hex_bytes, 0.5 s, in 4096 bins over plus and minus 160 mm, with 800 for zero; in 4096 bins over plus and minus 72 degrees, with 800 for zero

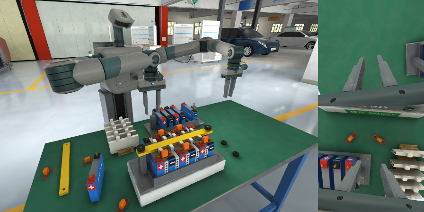R -39 355 710, 0 100 1, -94 1 -35, 50. L 437 360 929, 0 100 0, -91 0 -42, 32. Base. Camera 538, -1 42 91, 100 2 0

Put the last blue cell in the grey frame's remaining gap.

B65D217D57FF80E8699C68018047FE800800800C06800800800
